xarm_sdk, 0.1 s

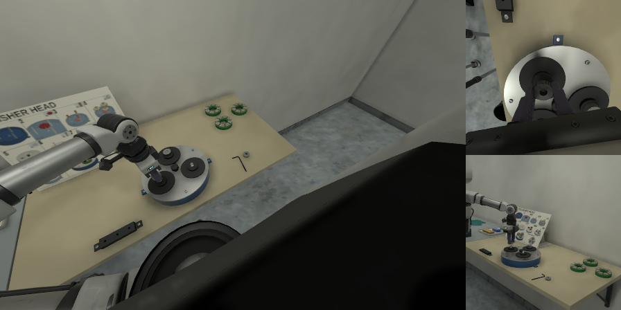R 618 76 119, 1 -1 -100, 95 31 0, 30. Base. Camera 236 -35 602, 54 -29 -79, -47 -88 0
arm.set_servo_cartesian([617.8, 76.0, 119.3, 179.8, 0.5, 107.9])
arm.set_gripper_position(232)
base.move(0.0, 0.0, 0.0)

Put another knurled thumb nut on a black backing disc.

arm.set_servo_cartesian([615.0, 72.9, 115.3, 179.7, 0.3, 109.9])
arm.set_gripper_position(0)
base.move(0.1, -0.1, 0.0)
